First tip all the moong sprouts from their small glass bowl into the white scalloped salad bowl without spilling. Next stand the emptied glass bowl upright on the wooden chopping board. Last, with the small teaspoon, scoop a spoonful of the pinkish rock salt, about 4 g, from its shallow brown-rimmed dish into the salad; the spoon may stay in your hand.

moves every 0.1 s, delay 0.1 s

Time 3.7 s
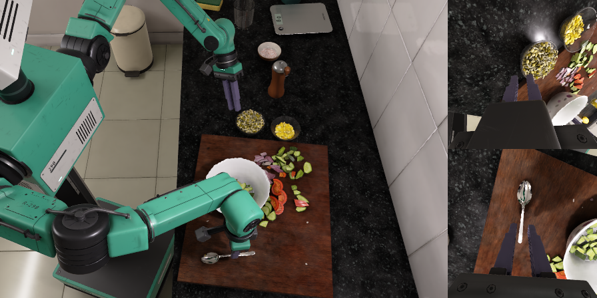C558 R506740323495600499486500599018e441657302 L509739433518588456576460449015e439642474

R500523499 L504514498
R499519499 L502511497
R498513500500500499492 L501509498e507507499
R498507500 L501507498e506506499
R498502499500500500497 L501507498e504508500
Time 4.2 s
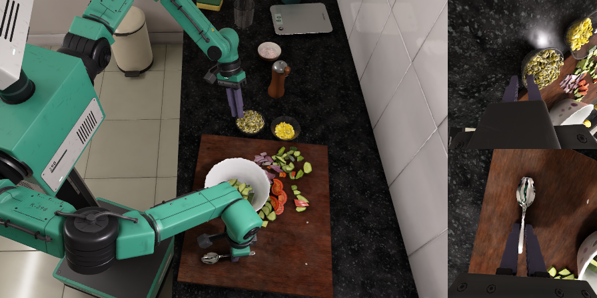C558 R506750323495600499486500599010e442663304 L511746432517588456576460449015e443648475

L500505498e502507501
R499499499500500500497 Le500503501
L499499500
L498499500500500500494
hold
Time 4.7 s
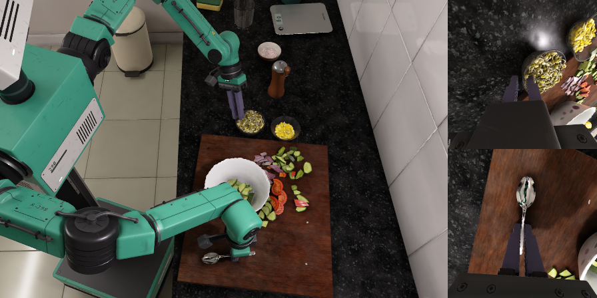C558 R507750323495600499486500599006e442664304 L512748432518588456576459449015e444650475

hold
R498499500 L499499500501500500497
hold
hold
hold
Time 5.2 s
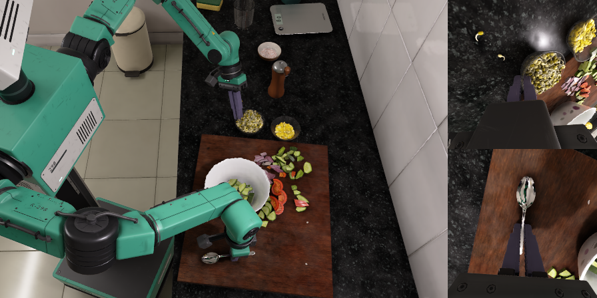C558 R506750323495600499486500599006e442664304 L512748432518588457576460448004e444650475

L498499499500500499497
hold
hold
hold
R499491499500499500500 L500490499500500500500
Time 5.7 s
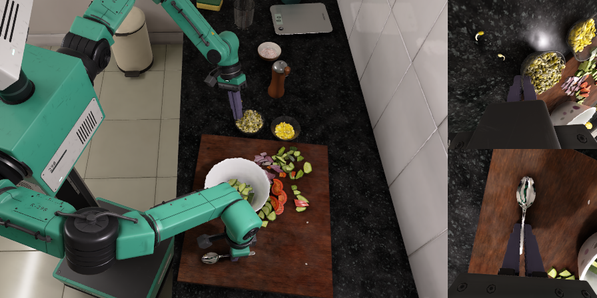C558 R506750323495600499486500599006e442664304 L512748431518588457575459448004e444649475

R498484499501496500500e498490499 L500481498
R496486498501491500500 L500472493500503500500
R495493498500485500500 L498467486500507500500
R495498498500482500500 L497464478500512500500
R495500498500481500500 L497464473499516500500
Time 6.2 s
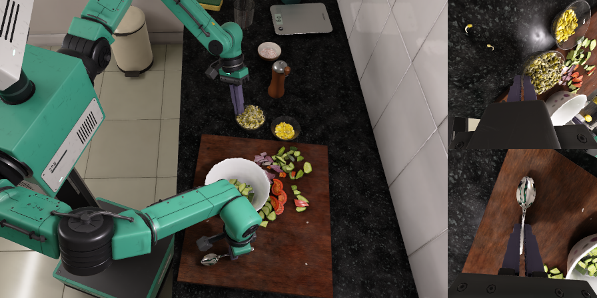C558 R506745322495600499470500595006e441660302 L512736428514589456572460443004e442645474

R495500498500481500500 L497466470499518500500e507511501
R496499499500481500500 L498469469499519499500e511512499
R496499498500481500500 L500476469499518499500e519509493
R495499498500481500500 L503483469499518500500e526498483
R495499498500481499500 L506491467500518500500
